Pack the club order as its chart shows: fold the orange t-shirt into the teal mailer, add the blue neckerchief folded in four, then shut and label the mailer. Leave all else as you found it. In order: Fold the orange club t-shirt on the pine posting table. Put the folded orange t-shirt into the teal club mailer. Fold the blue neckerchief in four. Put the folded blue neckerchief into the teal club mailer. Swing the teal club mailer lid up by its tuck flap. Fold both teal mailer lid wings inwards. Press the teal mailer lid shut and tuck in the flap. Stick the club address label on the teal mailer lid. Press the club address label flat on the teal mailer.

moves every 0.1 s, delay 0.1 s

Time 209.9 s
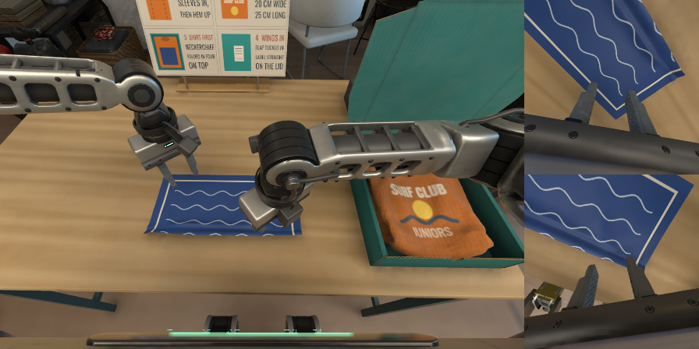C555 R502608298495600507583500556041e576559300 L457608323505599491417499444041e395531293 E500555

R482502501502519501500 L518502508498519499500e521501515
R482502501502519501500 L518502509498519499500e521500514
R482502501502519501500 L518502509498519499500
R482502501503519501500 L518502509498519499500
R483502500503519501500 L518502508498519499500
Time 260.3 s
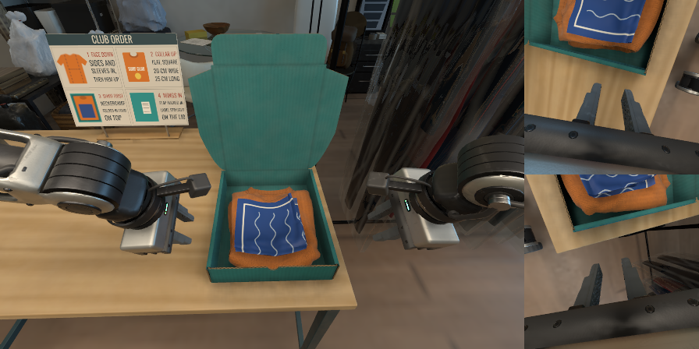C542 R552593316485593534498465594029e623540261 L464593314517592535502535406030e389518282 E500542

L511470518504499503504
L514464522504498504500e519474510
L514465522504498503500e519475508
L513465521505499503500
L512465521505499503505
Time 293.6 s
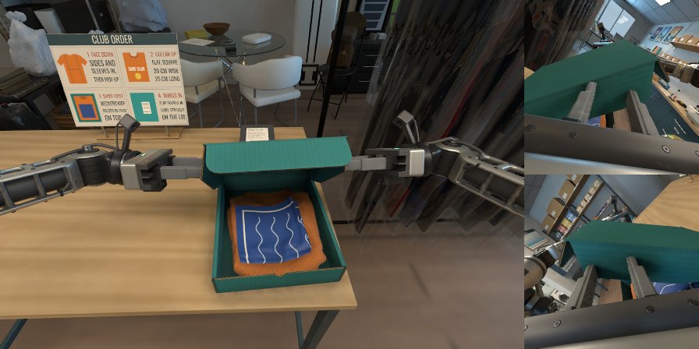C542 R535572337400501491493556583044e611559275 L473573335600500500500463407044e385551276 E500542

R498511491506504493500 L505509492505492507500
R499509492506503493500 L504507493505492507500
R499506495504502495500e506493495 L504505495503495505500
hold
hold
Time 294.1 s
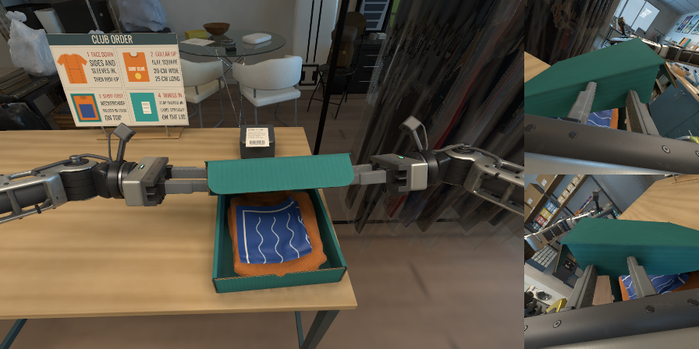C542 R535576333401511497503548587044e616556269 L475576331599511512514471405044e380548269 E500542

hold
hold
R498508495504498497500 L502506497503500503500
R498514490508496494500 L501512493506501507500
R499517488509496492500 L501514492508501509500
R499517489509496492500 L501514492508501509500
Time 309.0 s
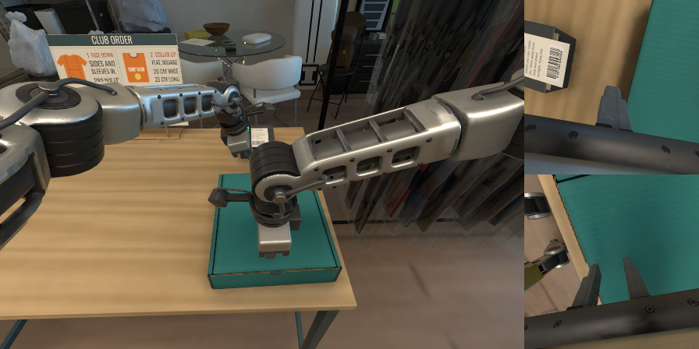C542 R503604313499599513495487599032e572529305 L492603382525593526505526403000e442535308 E500542

R499489525512500501500 L466484483499501496500
R499489525513500501500 L467484483499501496500
R498489526513500501500 L466485483499501496500
R498489525512501500500 L466485484499501497500
R499489527512501500500 L467486484498501497500
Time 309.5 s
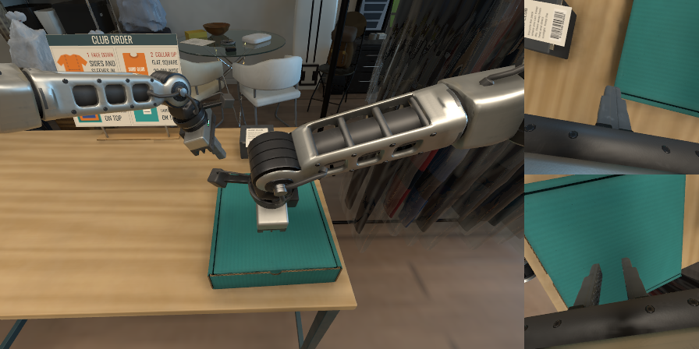C542 R502598327498593536495464593029e572525305 L473595373532591525506524403000e415527302 E500542

R497493537514500501500 L473492481498501497500
R495498548515500501500 L480498478499501497500
R495501552514500501500 L483500477499501497500
R495501552514500501500e487507503 L483501476499501497500
R495500552515500501500e485507503 L483501476499501497500
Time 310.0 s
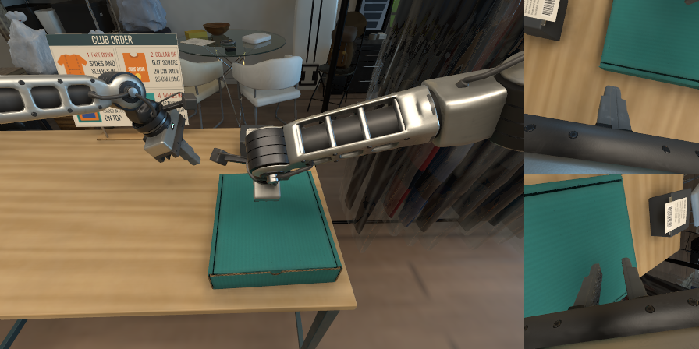C542 R500595352498580560497440580029e568526306 L458591361538590523506522403000e398525292 E500542

R495500551515501500500 L484500478499500497500e480498481
R496504544511501500500 L490500487
R496508536507500501500 L497500496
R497509533505499501500
R497509533504500501500
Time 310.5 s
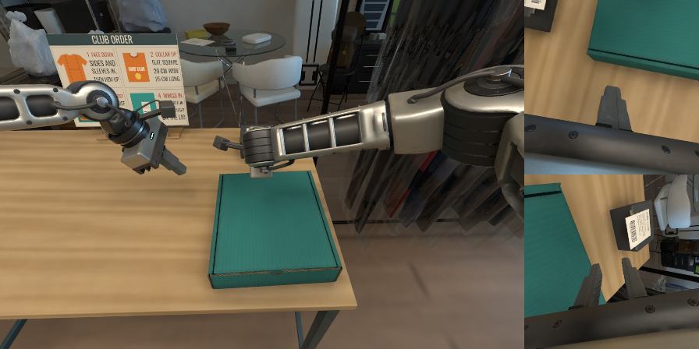C542 R498597377498566575498425566029e560531307 L453591353541589522506521402000e390524284 E500542

R497509533505500500500
R497509533505500500500
R497510532505500501500
R497509530504500501500
R498506518
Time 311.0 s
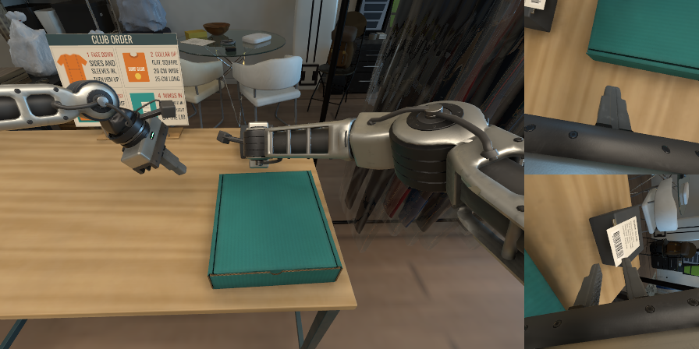C542 R496601395498559581498419559029e549540307 L453591353541589522506521402000e390524284 E500542

R499502506501500500500
hold
hold
hold
R502500500 L501500500500501500500 B500500502
R504500500 L503500501 B500500505
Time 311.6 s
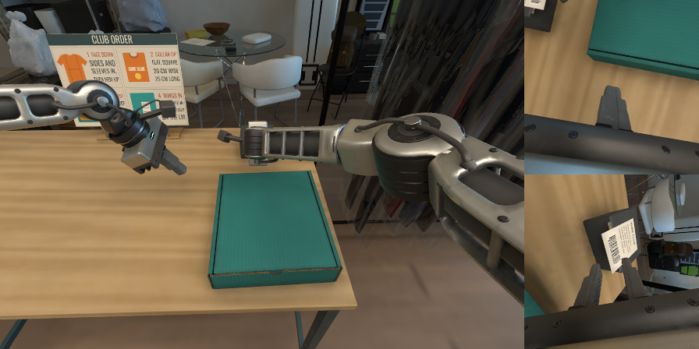C542 R496602398498557582498418557029e545544306 L453591353541589522506521402000e390524284 E500542

R505500500500501500500 L504500502500501500500 B500500509
R507500500 L505500502500501500500 B500500512
R510500500500502500500 L507500502500502500500 B500500515
R514500500500502500500 L511500503500502500500 B500500517
R516500500500502500500 L513500504500502500500 B500500519
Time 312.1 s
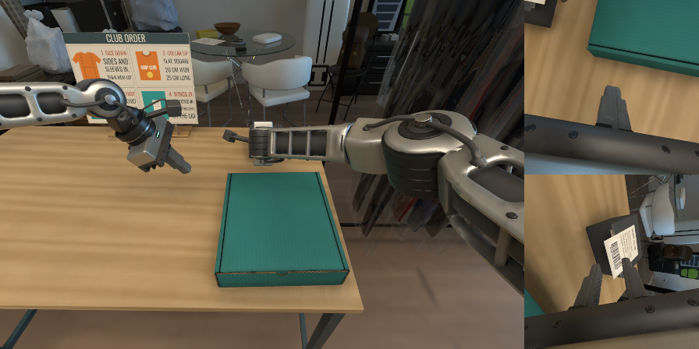C542 R500602398500557582500418557029e548543306 L456591354542589520503521402000e392525287 E500542

R519500500500503500500 L515500504500503500500 B500500520
R521500499500504500500 L516500504500504500500 B500500521
R523500499500504500500 L517500505500504500500 B500500522
R523500498500504500500 L518500505500504500500 B500500521
R524500498500504500500 L518500505500504500500 B500500520
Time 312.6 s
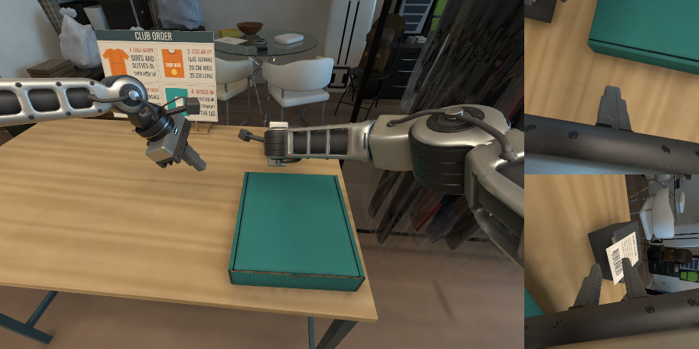C542 R511602398505557582503418557029e556542306 L465591357543589517497521402000e398525292 E500542

R524500498500504500500 L518500504500504500500 B500500518
R523500498500504500500e514494499 L518500503500503500500 B500500516
R521500498500503500500 L517500503500503500500 B500500513
R518500497500503500500 L514500503500503500500 B500500510
R515501498500503500500 L512500502500503500500 B500500506
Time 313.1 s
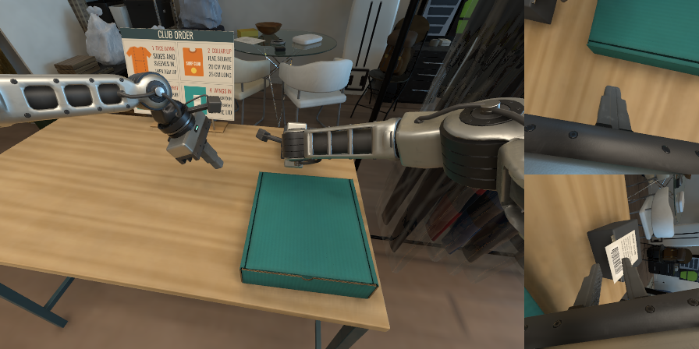C542 R524602396511557581507418557029e565539306 L474591359544589514490521403000e405526297 E500542

R512500498500502500500 L510500502
R510500498 L508500501500501500500
R507500499500501500500 L506500501
R504500500 L503500501500501500500
R502500500
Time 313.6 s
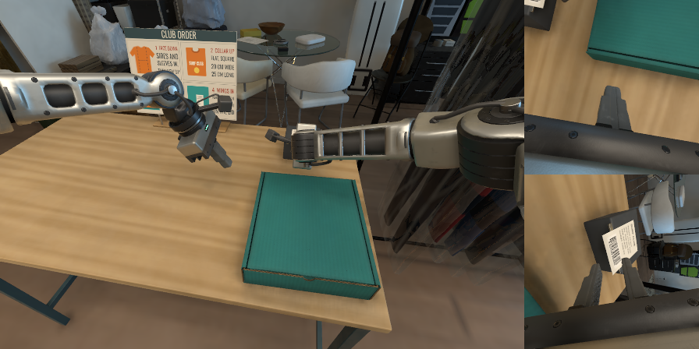C542 R529602395513557581509418556029e569539306 L479591360544589513487520403000e409526299 E500542

hold
hold
hold
R501505505500500500497
R502510510500500500495
R502513512
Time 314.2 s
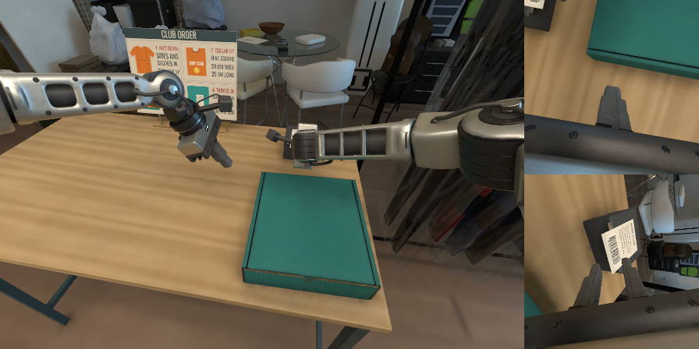C542 R530603396513557581509418556026e568539306 L479591360544589513487521403000e409527299 E500542

R502512512
R502510511
R502509511
R502508511
R502507511500501500497
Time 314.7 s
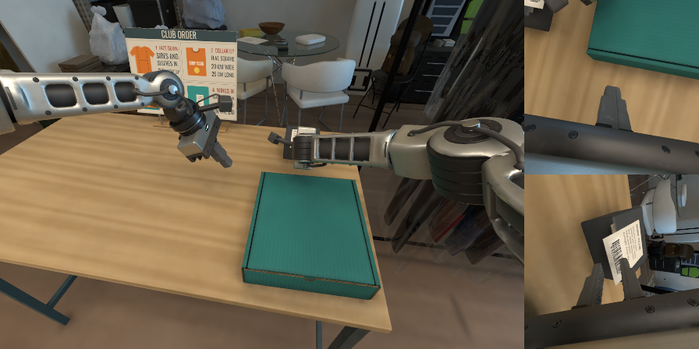C542 R531609402513557581509418556024e562546306 L479591360544589513487520403000e409527299 E500542

R501504507
hold
hold
hold
hold
hold
